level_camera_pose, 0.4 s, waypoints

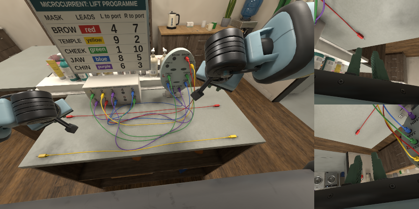R 218 252 331, 39 76 51, -78 -1 62, 21. L -405 361 265, -50 76 41, -64 0 -77, 21. Base. Camera 488, 0 73 68, 100 0 0
R554563333539576551422499562021 L399590316450576541436500423021 B500500500

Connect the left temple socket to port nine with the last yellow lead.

R576588318558576528457499590021 L387600298438577515476499403021
